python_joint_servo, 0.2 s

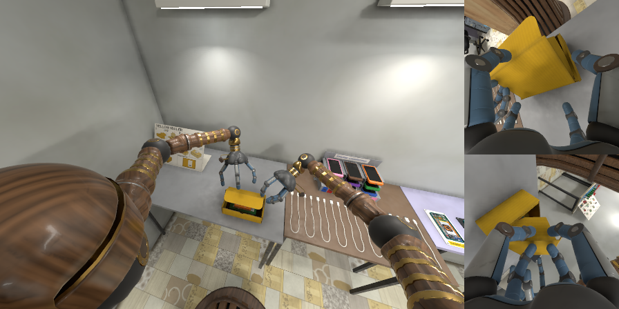R joints 17 62 -83 59 117 -94 -87, 609 67 974, -68 49 -55, -25 55 79, 40, tips 0 -30 179, 30 0 179, 0 30 179, -30 0 179. L joints 46 72 -96 75 109 -97 -35, 632 240 980, -52 -35 -78, -45 89 -10, 159, tips 0 89 179, 90 0 179, 0 -89 179, -90 0 179. Torso joints 449. Base. Head 25 42. Camera 115 37 1700, 67 31 -67, 42 -91 0
right.servo_j([0.299, 1.075, -1.456, 1.033, 2.042, -1.646, -1.511])
right.gripper.move(0.040)
right.move_thumb(0.000, -0.030, 0.179)
right.move_index(0.030, 0.000, 0.179)
right.move_middle(0.000, 0.030, 0.179)
right.move_ring(-0.030, 0.000, 0.179)
left.servo_j([0.797, 1.262, -1.671, 1.309, 1.904, -1.690, -0.603])
left.gripper.move(0.159)
left.move_thumb(0.000, 0.089, 0.179)
left.move_index(0.090, 0.000, 0.179)
left.move_middle(0.000, -0.089, 0.179)
left.move_ring(-0.090, 0.000, 0.179)
torso.move(0.449)
base.move(0.000, 0.000, 0.000)
head.move(0.437, 0.734)

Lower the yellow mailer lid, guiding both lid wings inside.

right.servo_j([0.300, 1.076, -1.456, 1.034, 2.043, -1.647, -1.509])
right.move_index(0.029, 0.000, 0.179)
left.servo_j([0.735, 1.297, -1.708, 1.268, 1.912, -1.689, -0.462])
left.move_thumb(0.000, 0.090, 0.179)
torso.move(0.448)
